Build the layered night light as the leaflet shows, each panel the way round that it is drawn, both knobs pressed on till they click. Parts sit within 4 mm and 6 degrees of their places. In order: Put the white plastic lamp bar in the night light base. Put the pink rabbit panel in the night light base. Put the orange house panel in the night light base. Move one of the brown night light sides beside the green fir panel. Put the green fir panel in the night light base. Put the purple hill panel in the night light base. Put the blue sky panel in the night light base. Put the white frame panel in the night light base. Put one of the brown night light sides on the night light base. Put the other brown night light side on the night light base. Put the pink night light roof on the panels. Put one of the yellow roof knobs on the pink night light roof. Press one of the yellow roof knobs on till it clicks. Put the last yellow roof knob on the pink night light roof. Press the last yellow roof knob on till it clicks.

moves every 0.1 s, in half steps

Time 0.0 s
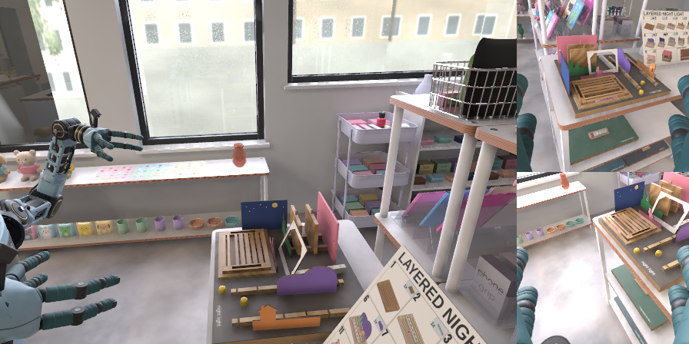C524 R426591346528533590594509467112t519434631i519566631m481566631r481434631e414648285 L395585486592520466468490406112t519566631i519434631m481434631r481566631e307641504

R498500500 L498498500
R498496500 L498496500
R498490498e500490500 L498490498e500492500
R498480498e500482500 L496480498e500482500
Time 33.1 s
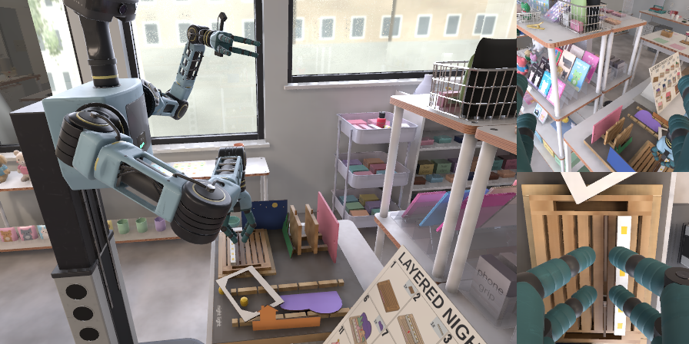C524 R482638444505598482401503489009t519487631i519512631m481513631r481487631e470580377 L486519537574520435436490424112t519566631i519434631m481434631r481566631e411575585

R518416443501460492500
R528420420499444490500
R532434403497432486500
R536454393494426483500
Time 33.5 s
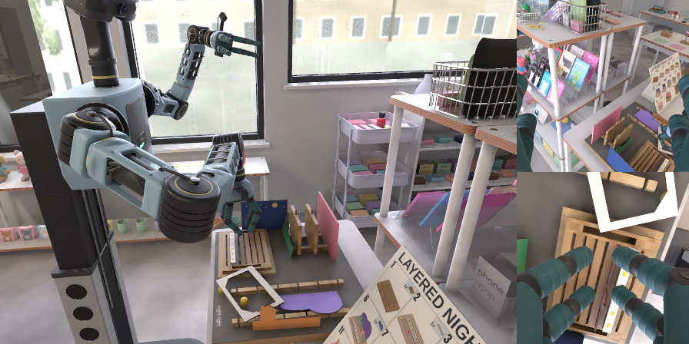C524 R487624432515598486408509461014t519485631i519515631m481515631r481485631e467571364 L486519537574520435436490424112t519566631i519434631m481434631r481566631e411575585

R537470389490422483500
R539484389486422481500
R539496389484422480500
R539506389482422478500
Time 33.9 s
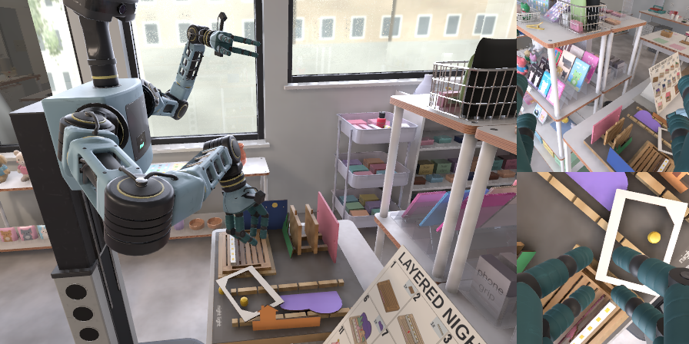C524 R493621416529595489431513429014t519485631i519515631m481515631r481485631e452564347 L486519536574520435436490424112t519566631i519434631m481434631r481566631e411575585

R537514387478424478500
R537524387476424476500
R537534389472426475500
R536544395472432475500
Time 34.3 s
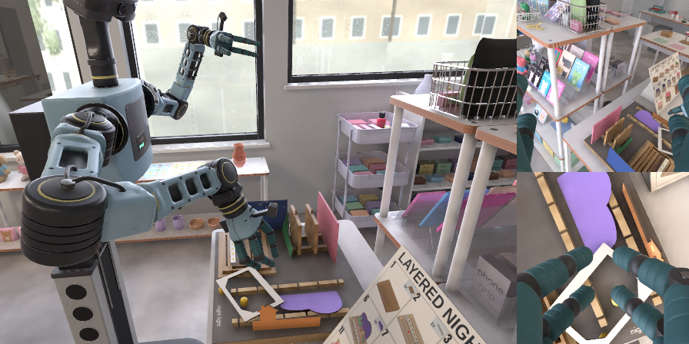C524 R501624396546589495475508404014t519485631i519515631m481515631r481485631e433559337 L486519536574520435436490424112t519566631i519434631m481434631r481566631e411575585

R531550407474440477500
R521552428480456482500
R513548453485470487500
R504534476
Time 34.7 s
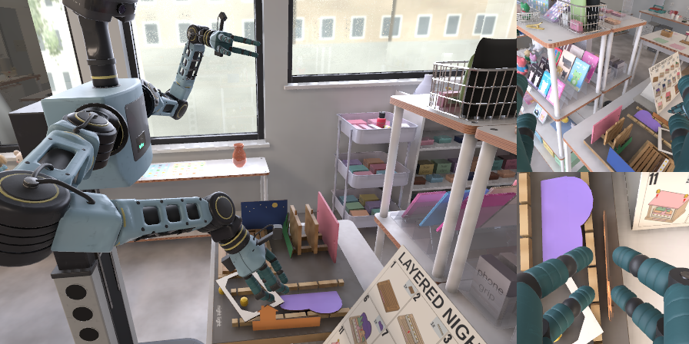C524 R506632383556583499503496400014t519485631i519515631m481515631r481485631e424557335 L486519536574520435436490424112t519566631i519434631m481434631r481566631e411574585

hold
hold
hold
hold
hold
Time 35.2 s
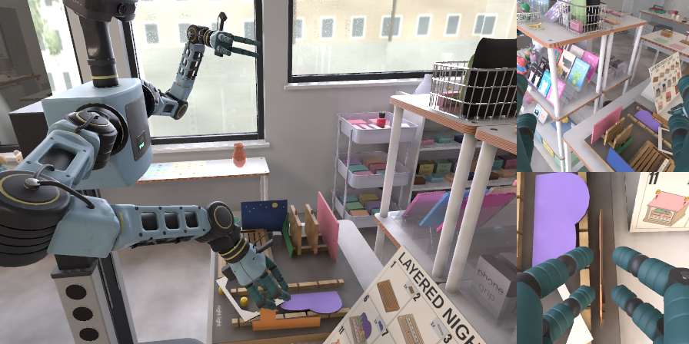C524 R506634382558582499506495400014t519485631i519515631m481515631r481485631e424557335 L486519536574520435436490424112t519566631i519434631m481434631r481566631e411574585

hold
R500500500
hold
R500498502
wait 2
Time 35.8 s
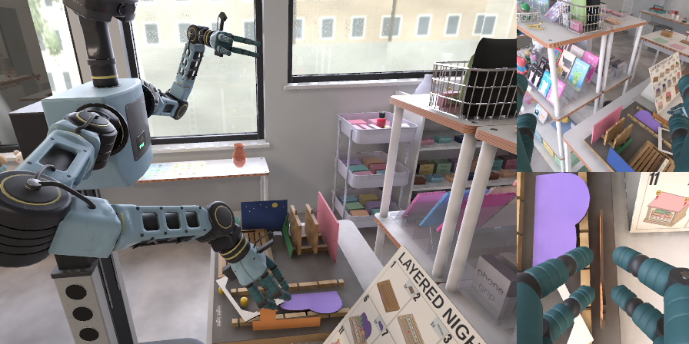C524 R506634382558582499506495400014t519485631i519515631m481515631r481485631e424557335 L486519536574520435436490424112t519566631i519434631m481434631r481566631e411574585

hold
R498508498502500500500
R498518496504500500500
R498526496506500501500
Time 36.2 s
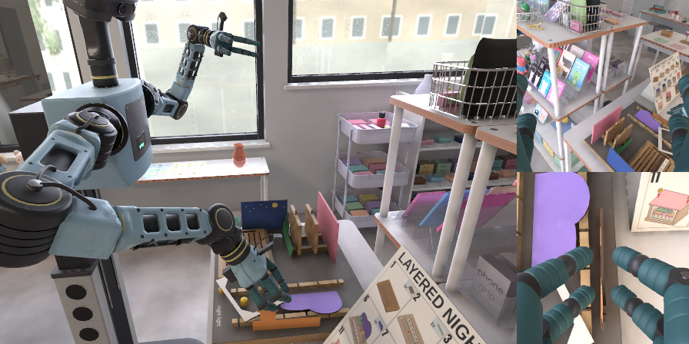C524 R506636382557582500506496400014t519485631i519515631m481515631r481485631e424557335 L486519536574520435436490424112t519566631i519434631m481434631r481566631e411574585

R498528496508500501500
R496528496
R496524496506500501500
R498516498
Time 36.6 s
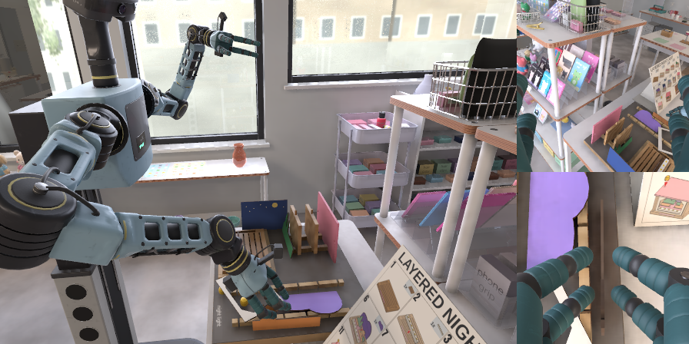C524 R506640381557582503506499400014t519485631i519515631m481515631r481485631e425558335 L486519536574520435436490424112t519566631i519434631m481434631r481566631e411574585

hold
hold
Rt500506500i500496500m500495500r500505500
hold
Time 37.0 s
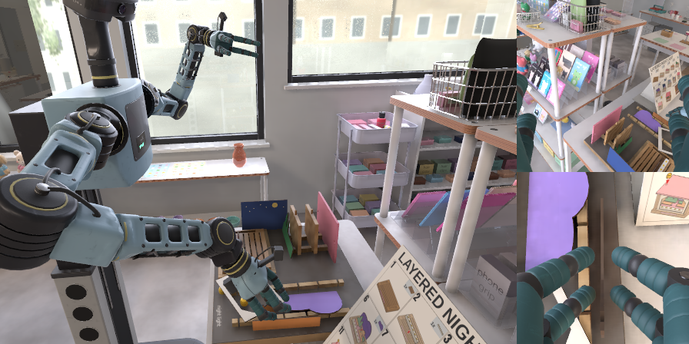C524 R506641381557582503506500400010t519488631i519514631m481513631r481487631e425558335 L486519536574520435436490424112t519566631i519434631m481434631r481566631e411574585

Rt500506500i500496500m500495500r500505500
Rt500506500i500496500m500495500r500505500
Rt500505500i500496500m500495500r500505500
Ri500496500m500495500r500505500
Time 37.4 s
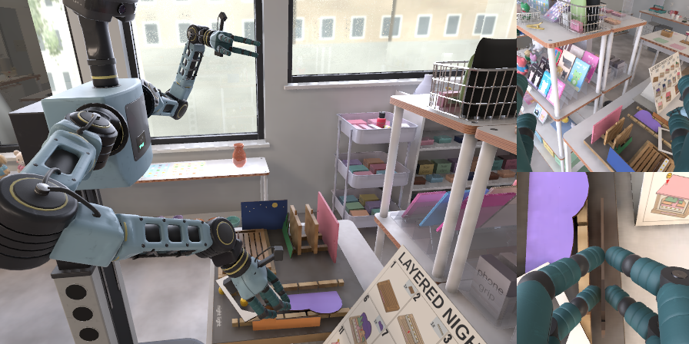C524 R506641381557582503506500400000t519494631i519510631m481508631r481491631e425558335 L486519536574520435436490424112t519566631i519434631m481434631r481566631e411574585

Ri500496501m500500499r500500499
R498494500i500495500m500500499r500499499
R498488500t500504498i500496498m500494497r500506497
R498482500t500505498i500496497m500492498r500508498
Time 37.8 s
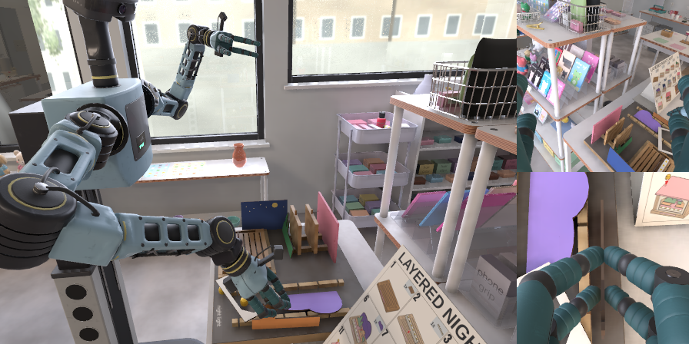C524 R506640381557582503506500400000t519495631i519508631m481508631r481492631e425558335 L486519536574520435436490424112t519566631i519434631m481434631r481566631e411575585

R498482500
R498486500m500493498
hold
hold
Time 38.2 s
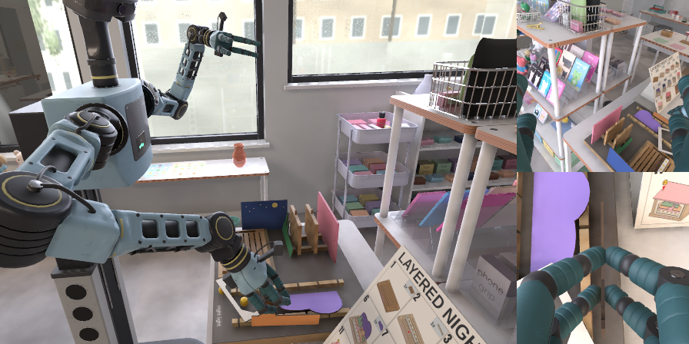C524 R506638381557582504506500400000t519496631i519509631m481507632r481492632e424557335 L486519536574520435436490424112t519566631i519434631m481434631r481566631e411574585

hold
R498488500500498500500
R496474504500496500500
R493462513500488498500
R485454527502478498500t500503498i500496498
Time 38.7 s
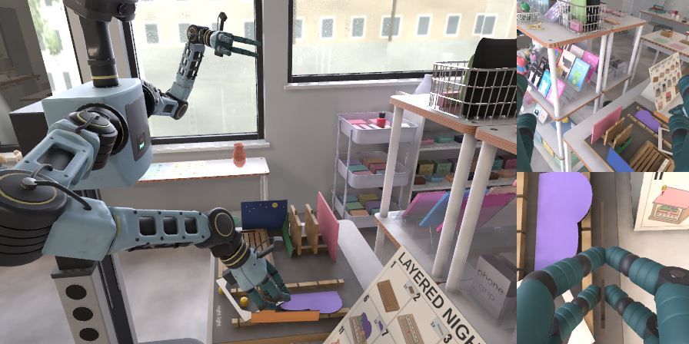C524 R506635382557582505508500400000t519496631i519509631m481507632r481492632e422556335 L486519536574520435436490424112t519566631i519434631m481434631r481566631e411574585

R477452546502462498500
R471454568502446498500
R468460583502434496500t500502499
R465470593502426496500
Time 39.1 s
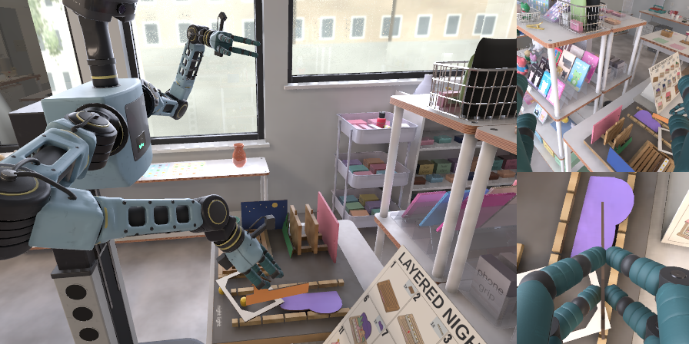C524 R502628392555581520534501406000t519496631i519509631m481507632r481492632e419554334 L486519536574520435436490424112t519566631i519434631m481434631r481566631e411575585

R462478599503424494500
R464486601504422496500
R464492603504420496500
R466498605504420496500
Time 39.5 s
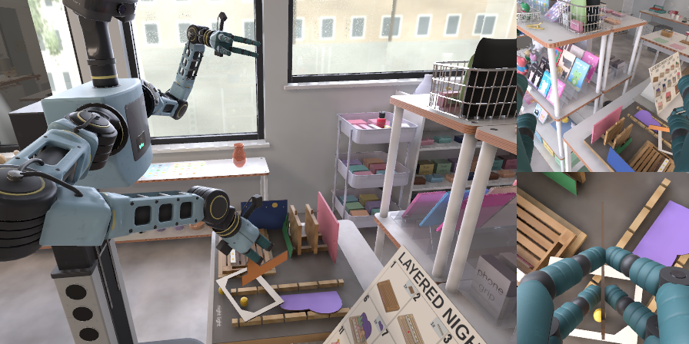C524 R496625409542580542570500429000t519496631i519509631m481507632r481492632e422555335 L486519536574520435436490424112t519566631i519434631m481434631r481566631e411574585

R468502607504420496500
R469506610504420496500t500502499e582536524
R471512610504420498500i500497499
R472516608504422498500
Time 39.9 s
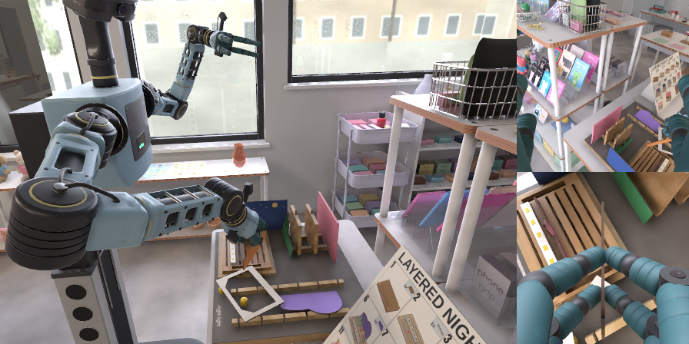C524 R491626427521579558594499467000t519496631i519509631m481507632r481492632e434561338 L486519536574520435436490424112t519566631i519434631m481434631r481566631e411574585

R472522600504428498500
R475526588504438498500
R482530565502456498500
R488530539502472500500
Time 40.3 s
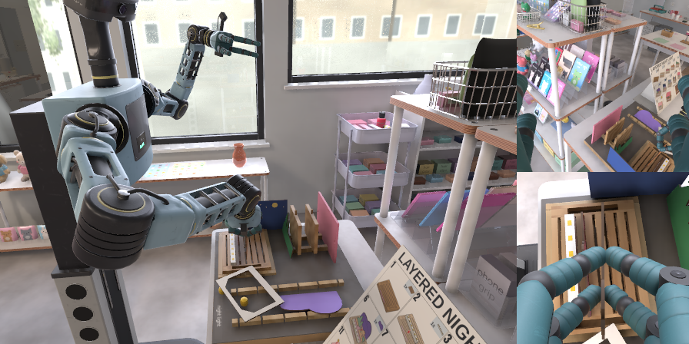C524 R487630442498578563600499504000t519496631i519509631m481507632r481492632e448567345 L486519536574520435436490424112t519566631i519434631m481434631r481566631e411574585

R492522519
hold
hold
hold
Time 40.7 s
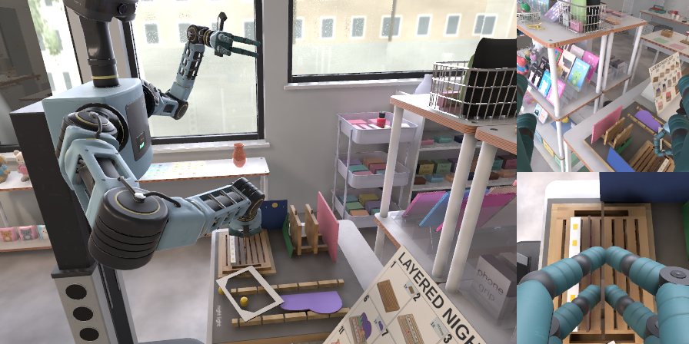C524 R486633445494577563600499509000t519496631i519509631m481507632r481492632e450569348 L486519536574520435436490424112t519566631i519434631m481434631r481566631e411575585

hold
R498502502496500498500
R496506502490498497500
R496508504488498499500
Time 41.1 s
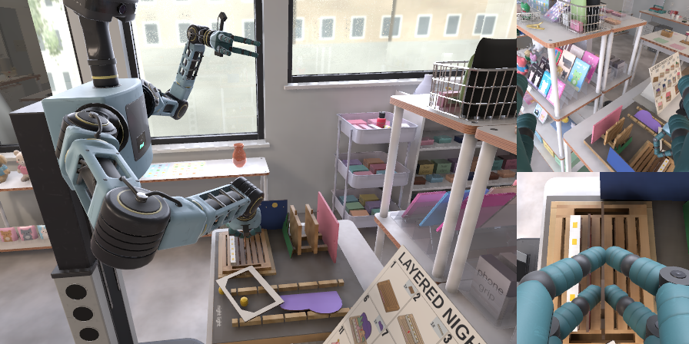C524 R486634445495579561599499510000t519496631i519509631m481507632r481492632e451569348 L486519536574520435436490424112t519566631i519434631m481434631r481566631e411575585

R498508504488500499500
R498510502
R498512502494500499500
R498510502
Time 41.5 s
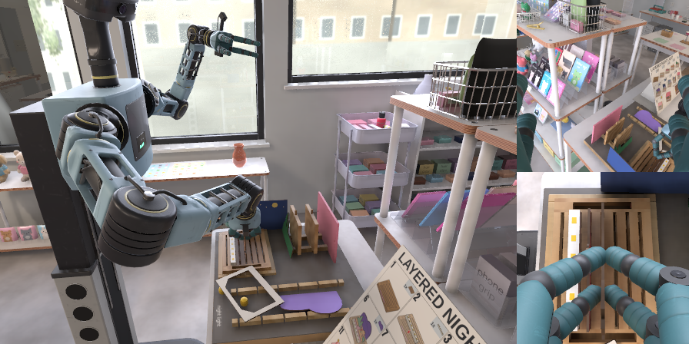C524 R486636446495582557600499510000t519496631i519509631m481507632r481492632e453570349 L486519536574520435436490424112t519566631i519434631m481434631r481566631e411575585

R498506504500500500500
R498506500504500500500
R496510496508500501500
R499514492510500499500
